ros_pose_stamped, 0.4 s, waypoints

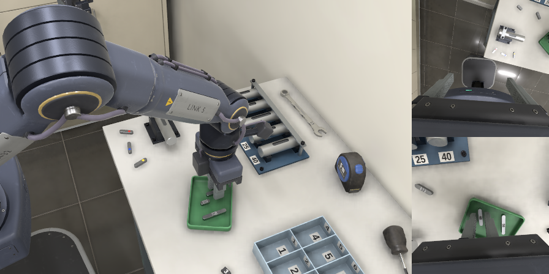R 493 -312 20, 0 0 -100, -17 -99 0, 17. L 377 7 256, 0 0 -100, 0 -100 0, 110. Camera 199 -710 699, 38 57 -73, 84 -54 2
right_pose: {position: {x: 0.4933, y: -0.3116, z: 0.0198}, orientation: {x: -0.997, y: 0.083, z: 0.002, w: 0.000}}
right_gripper: {position: 0.0167}
left_pose: {position: {x: 0.3773, y: 0.0072, z: 0.2556}, orientation: {x: -1.000, y: 0.000, z: 0.001, w: 0.001}}
left_gripper: {position: 0.1100}

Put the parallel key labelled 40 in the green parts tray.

right_pose: {position: {x: 0.4931, y: -0.3118, z: 0.0898}, orientation: {x: -0.996, y: 0.084, z: 0.001, w: -0.001}}
right_gripper: {position: 0.0567}
left_pose: {position: {x: 0.3772, y: 0.0073, z: 0.2557}, orientation: {x: -1.000, y: 0.000, z: 0.001, w: 0.000}}
